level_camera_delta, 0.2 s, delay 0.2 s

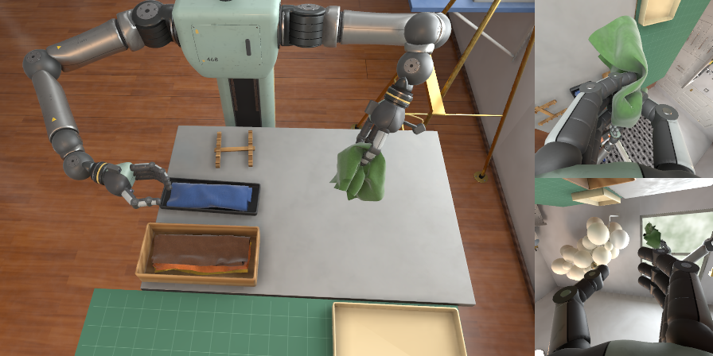R -310 870 527, 95 9 -30, 30 0 95, 39, tips 0 -30 145, 23 27 147, 0 27 147, -23 28 147. L 209 792 563, -42 75 -52, -5 -59 -81, 0, tips 0 8 144, 23 6 143, 0 -8 149, -23 4 143. Base. Camera 1870, -3 84 54, 100 4 0

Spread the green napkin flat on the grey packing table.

R500500500500500500501t500500500i500500500m500499500r500500500 L449467488503502503500t500485492i500501500m500515493r500501500 B500500500
